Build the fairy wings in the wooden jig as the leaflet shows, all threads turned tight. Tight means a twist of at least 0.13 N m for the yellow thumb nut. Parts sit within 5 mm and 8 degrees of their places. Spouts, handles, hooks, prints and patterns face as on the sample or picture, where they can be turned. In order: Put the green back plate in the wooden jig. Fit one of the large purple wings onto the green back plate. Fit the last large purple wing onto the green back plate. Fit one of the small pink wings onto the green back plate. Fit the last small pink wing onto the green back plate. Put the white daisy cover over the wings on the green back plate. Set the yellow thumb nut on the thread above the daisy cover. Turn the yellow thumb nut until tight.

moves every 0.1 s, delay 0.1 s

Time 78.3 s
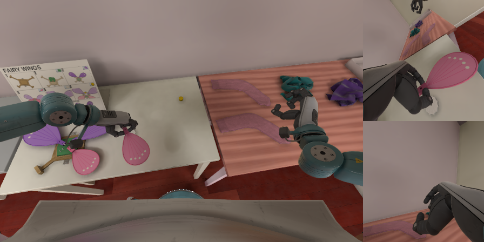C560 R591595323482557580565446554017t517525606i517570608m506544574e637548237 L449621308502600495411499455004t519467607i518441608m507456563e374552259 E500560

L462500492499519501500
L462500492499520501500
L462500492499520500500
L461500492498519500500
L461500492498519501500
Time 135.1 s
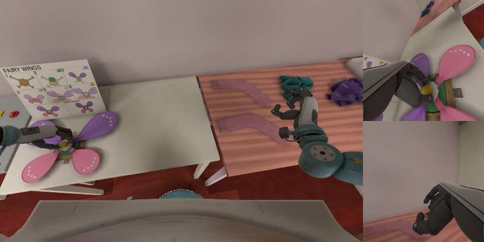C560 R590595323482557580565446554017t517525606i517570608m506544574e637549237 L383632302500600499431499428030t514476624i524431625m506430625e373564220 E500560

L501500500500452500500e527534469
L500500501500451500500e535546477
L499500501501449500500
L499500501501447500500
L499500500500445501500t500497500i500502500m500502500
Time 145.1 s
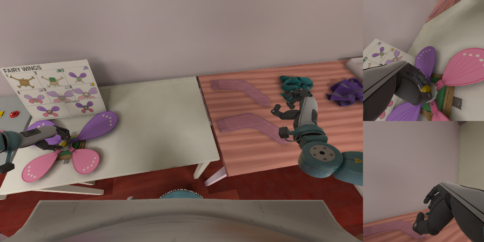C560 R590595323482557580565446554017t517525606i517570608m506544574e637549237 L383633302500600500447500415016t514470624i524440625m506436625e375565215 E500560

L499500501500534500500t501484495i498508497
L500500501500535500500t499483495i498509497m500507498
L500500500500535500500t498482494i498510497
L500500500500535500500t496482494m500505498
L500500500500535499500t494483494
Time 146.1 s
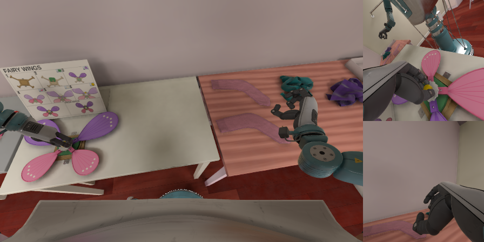C560 R590595323482557580565446554017t517525606i517570608m506544574e637549237 L383633302501600500402501520014t524468624i523438626m505440624e376569245 E500560

L500500499500512501500t486484494
L500500500500505500500
hold
hold
L500500500500498500500t494488496i499509497m500503498
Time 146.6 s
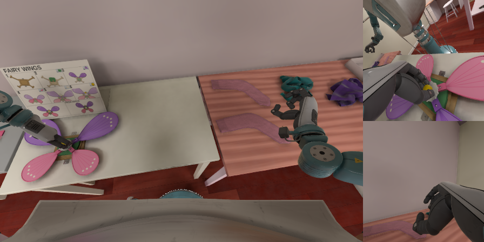C560 R590595323482557580565446554017t517525606i517570608m506544574e637549237 L383633302501600499408501539014t522468624i523438626m506439624e378570250 E500560

L500500500500495500500t496496499i500503499m500501500
L500500500500494500500t500501500i500499500m500499500
L500500500500496500500t499501500i500499500m500498500
L500500500500498501500t499502500i500498500m500497500
L500499499t498502500i500498500m500497500
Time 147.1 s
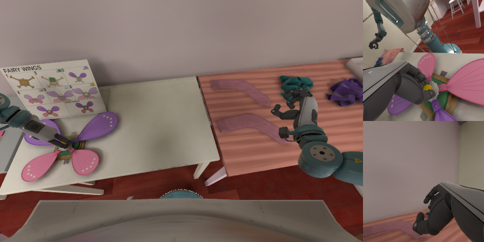C560 R591595323482557580565446554017t517525606i517570608m506544574e637549237 L383633302501600500405501532017t524470624i524436626m506438624e377570248 E500560

L500499499500500500500t497506500i499493500m500493501
L500499500t495507500i500493500m500492501
Lt495505500m501494501
Lt495502500
Li500500499
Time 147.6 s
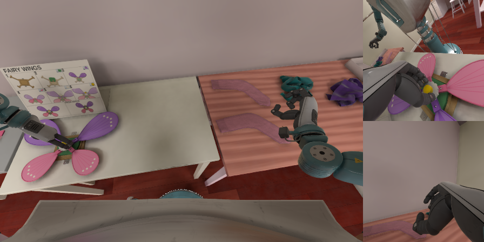C560 R591595323482557580565446554017t517525606i517570608m506544574e637549237 L383632302500600500405500532032t519477624i523429626m506430625e377569248 E500560

L500494500
L500482499t499500500
L502478493500498500500
L506483483500496500500e486476475
L508489475500494500500e483466470
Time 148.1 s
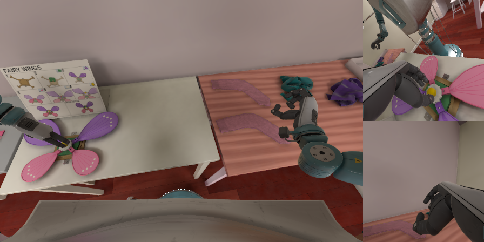C560 R590595323482557580565446554017t517525606i517570608m506544574e637549237 L383627301500600500405500531033t516477624i523429625m507429625e375566245 E500560

L509492474500493500500e485463473
L511496476500494499500e492476474
L511500478500495499500e498493474
L508502477500494499500e503509471
L508503476500494500500
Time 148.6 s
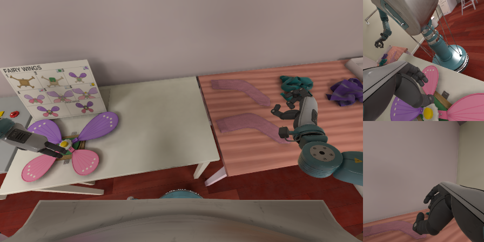C560 R591595323482557580565446554017t517525606i517570608m506544574e637549237 L388623290500600500402500521033t516477624i523429625m507429625e369553231 E500560

L511507468500492500500
L514512460500490500500
L512521464500490500500
L508528475500493500500
L504528487499497500500
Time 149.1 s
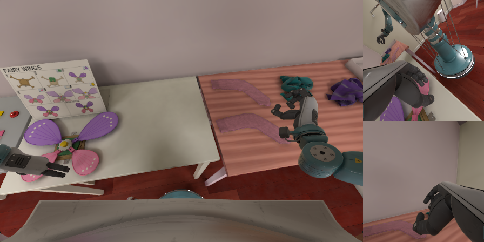C560 R590595323482557580565446554017t517525606i517570608m506544574e637549237 L393627273500600501400500507033t516477624i523429625m507429625e376563209 E500560

L502523495499499500500
L502514501
L503505503
L503500505
L503500505
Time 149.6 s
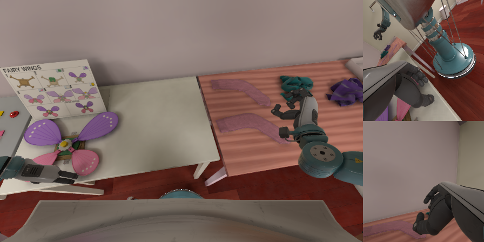C560 R591595323482557580565446554017t517525606i517570608m506544574e637549237 L395638268500600500400500502033t516477624i523429625m507429625e378566208 E500560

L503500504
L502500503
L501500502
hold
hold
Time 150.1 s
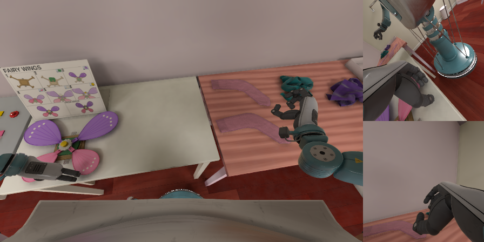C560 R590595323482557580565446554017t517525606i517570608m506544574e637549237 L397638271500600500400500502033t516477624i523429625m507429625e377567209 E500560

L501499501
hold
L501500502
L501500501
hold
Lm499500500
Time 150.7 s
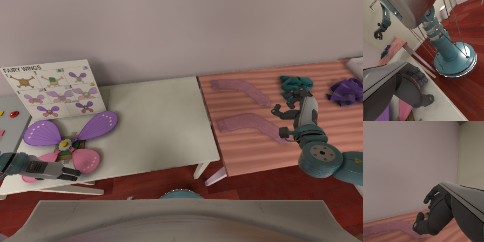C560 R590595323482557580565446554017t517525606i517570608m506544574e637549237 L397638271500600500400500502033t516477624i523429625m507429626e377567210 E500560

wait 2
L498496499501499500500
L497489496
L496474493
L495460491e499485486
L496469493
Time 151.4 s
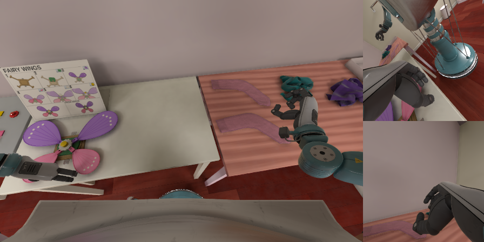C560 R590595323482557580565446554017t517525606i517570608m506544574e637549237 L396635270500600501400500501033t516477624i523429625m506429626e377565206 E500560

L498487497
L499498500499500499500
hold
hold
L500489500
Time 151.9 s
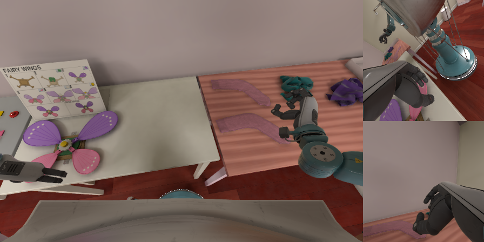C560 R591595323482557580565446554017t517525606i517570608m506544574e637549237 L395624268500600500400500501033t516477624i523429625m506429626e377562204 E500560

L501477501501499500500
L504469508504496499500
L506469516508492498500t500503500i500497500m500497500
L508473522510489496500t500509500i500491500m500492500
L509479524511488495500t500513500i500487500m500487500
